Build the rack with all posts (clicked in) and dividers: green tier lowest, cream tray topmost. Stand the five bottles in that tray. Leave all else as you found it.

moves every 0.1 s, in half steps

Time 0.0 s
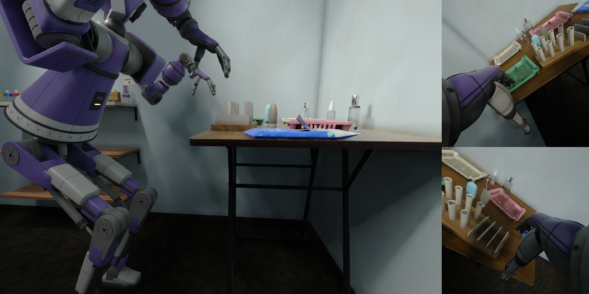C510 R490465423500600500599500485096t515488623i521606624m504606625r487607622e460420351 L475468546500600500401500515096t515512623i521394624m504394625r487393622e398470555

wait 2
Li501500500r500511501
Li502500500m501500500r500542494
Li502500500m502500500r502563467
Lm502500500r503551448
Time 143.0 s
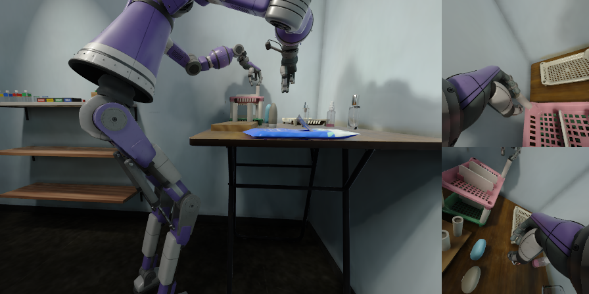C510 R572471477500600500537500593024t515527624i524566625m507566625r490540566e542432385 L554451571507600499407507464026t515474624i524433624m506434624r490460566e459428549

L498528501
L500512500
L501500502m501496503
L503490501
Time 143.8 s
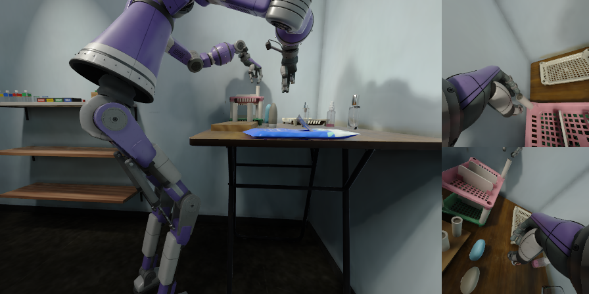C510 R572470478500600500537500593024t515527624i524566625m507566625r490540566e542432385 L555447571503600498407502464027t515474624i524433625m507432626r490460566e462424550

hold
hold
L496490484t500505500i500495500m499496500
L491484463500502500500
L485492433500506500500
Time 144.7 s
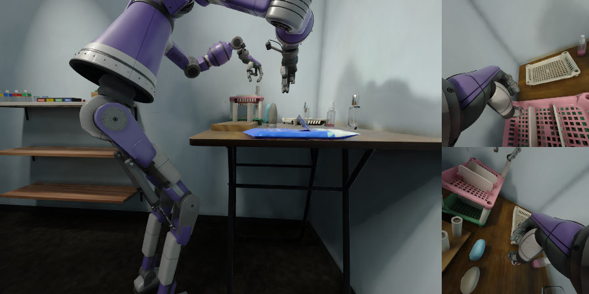C510 R572470478500600500537500593024t515527624i524566625m507566625r490540566e542432385 L549449548502600499404502471036t514479624i524428625m506428625r490460566e457433549

L477544397499510503500
L477544397501510502500
L477544397500510500500
L477544397500510500500
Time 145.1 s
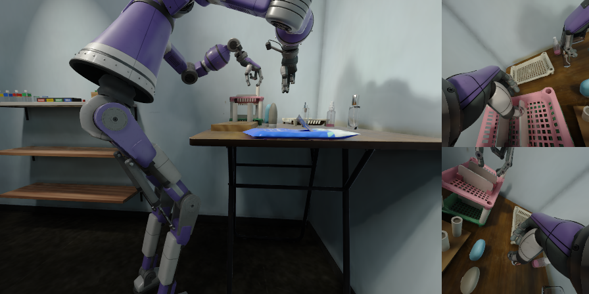C510 R572470478500600500537500593024t515527624i524566625m507566625r490540566e542432385 L544458527502600500402502478036t514479624i524428625m506428625r490460566e455442544

L478542399499510503500
L477544397499510503500e503530471
L478544399501510502500
L478546410501508502500
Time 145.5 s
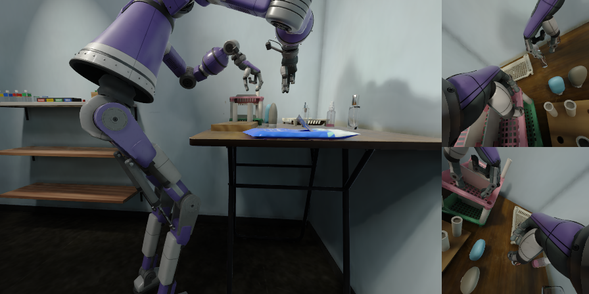C510 R572470478500600500537500593024t515527624i524566625m507566625r490540566e542432385 L540467506501600500401501485036t514479624i524428625m506428625r490460566e456449538

L483548423501508502500
L489550453
L495548478
L498534496
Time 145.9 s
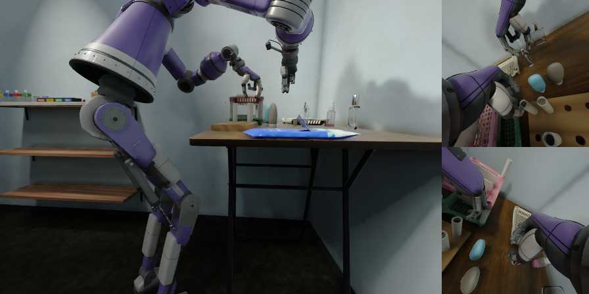C510 R572470477500600500537500593024t515527624i524566625m507566625r490540566e542432385 L537477494500600500401500488036t514479624i524428625m506428625r490460566e455454532

L500518500
L501506502
hold
L501502502
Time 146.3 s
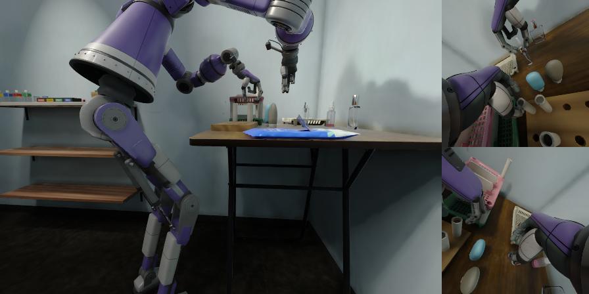C510 R572470478500600500537500593024t515527624i524566625m507566625r490540566e542432385 L537480495500600500401500488036t514479624i524428625m506428625r490460566e454455532

hold
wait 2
L497516499t501495500i500505500m500505500
L497532499
L497538499i500505500m500505500
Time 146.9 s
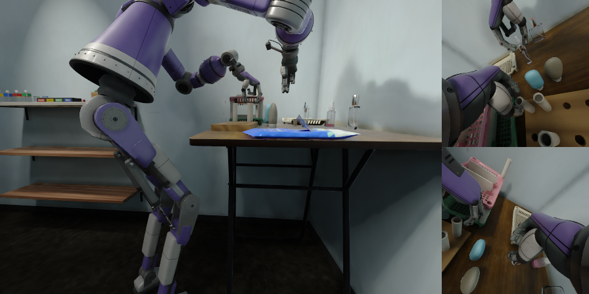C510 R572471478500600500537500593024t515527624i524566625m507566625r490540566e542432385 L537483494500600500401500488029t515475624i524431625m506432625r490460566e452456531

L500532500t500496500i500506500m500505500
L500520500i500505500m500505500
L500510500t500497500i500506500m500505500
Lt500496500i500506500m500505500
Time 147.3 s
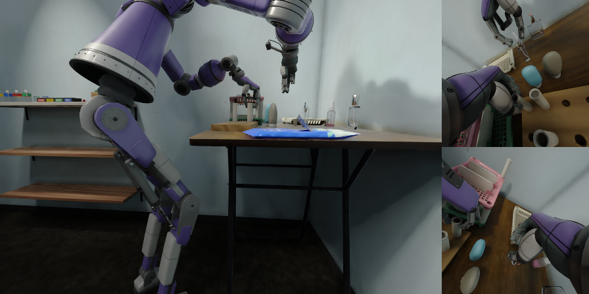C510 R572471478500600500537500593024t515527624i524566625m507566625r490540566e542432385 L537487494500600500401500488019t515472624i524438626m506437625r490460566e451458531

Lt500496500i500506500m501505500
Lt500499500i499501500m500501500
Lt500492498i499503498m500503498r500500499
Lt501484495i498506497m499506496r500500497
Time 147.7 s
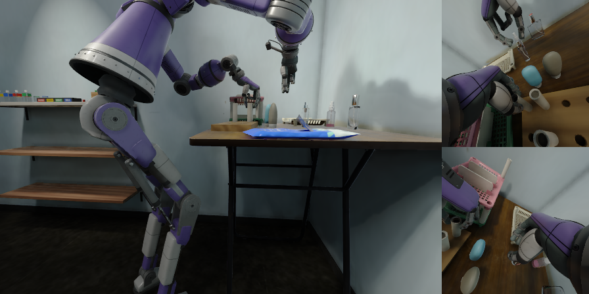C510 R572471478500600500537500593024t515527624i524566625m507566625r490540566e542432385 L537487494500600500401500488017t515472625i524440626m506439626r490460566e451458531

Lt502480493i498509496m500509495
Lr500500497
Lt502482494i498510497m500509496r500500497
hold
